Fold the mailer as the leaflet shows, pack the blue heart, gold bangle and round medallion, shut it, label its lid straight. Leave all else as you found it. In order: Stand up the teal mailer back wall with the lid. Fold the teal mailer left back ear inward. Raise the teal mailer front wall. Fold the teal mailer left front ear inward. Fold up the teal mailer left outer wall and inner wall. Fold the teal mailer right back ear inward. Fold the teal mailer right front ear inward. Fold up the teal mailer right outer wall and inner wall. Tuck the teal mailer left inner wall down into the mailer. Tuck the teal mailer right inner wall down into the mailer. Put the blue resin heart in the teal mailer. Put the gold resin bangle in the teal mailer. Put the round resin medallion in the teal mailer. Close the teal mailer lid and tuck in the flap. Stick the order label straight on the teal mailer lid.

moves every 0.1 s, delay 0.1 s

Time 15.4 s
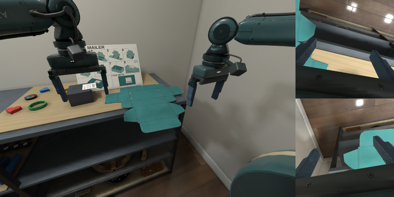C531 R549555335501600500408501462110e606503286 L449547327499600500408499462110e409504266 E477531

hold
E510510
E535533
E564560
E582576
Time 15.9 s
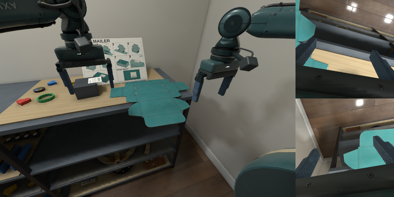C535 R557554332501600500405501469110e610501279 L457545331499600500405499469110e412503273 E482535

E578572
E553549
hold
hold
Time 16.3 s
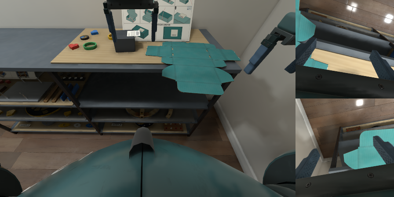C551 R585548313501600500400501498110e621495247 L489539342499600500400499498110e429497299 E499551

hold
hold
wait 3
R500497500 L500497500
R500492500e500492500 L500492500e500492500
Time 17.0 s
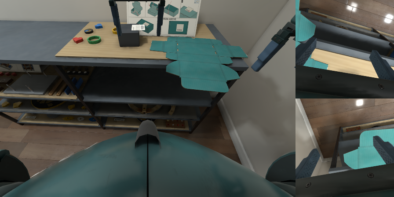C552 R587547312501600500400501500110e621495245 L491539342499600500400499500110e431496301 E500552

R500486500e500485500 L500486500e500485500
R500481500e500480500 L500481500e500480500
R500477500e500479500 L500477500e500479500
R500474500e499477500 L500474500e501477499
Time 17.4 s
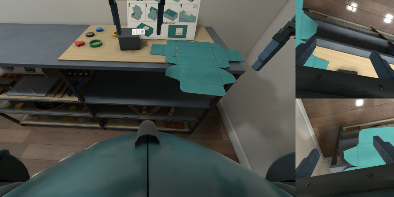C552 R587547312501600500400501500110e621496245 L491538342499600500400499500110e431497300 E500552

R500476500e499478500 L500476500e501478500
R500479500e500479500 L500479500e500479500
R500480500e500479500 L500480500e500479500
R500480500e500479500 L500479500e500479500
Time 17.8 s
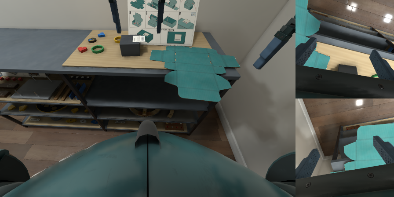C552 R587546312501600500400501500110e621495245 L491537342499600500400499500110e431497300 E500552

R500478500e500479500 L500478500e500479500
R500480500e500479500 L500480500e500480500
R500480500e500480500 L500480500e500480500
R500481500e500480500 L500481500e500480500
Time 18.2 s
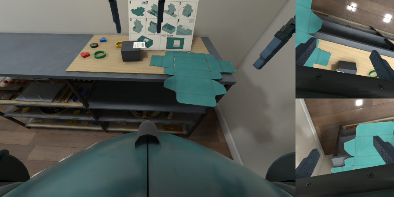C552 R587546312501600500400501500110e621495245 L491537342499600500400499500110e431497300 E500552

R500480500e500480500 L500480500e500480500
R500480500e500480500 L500480500e500480500
R500480500e500480500 L500480500e500480500
R500481500e501480500 L500481500e500480500
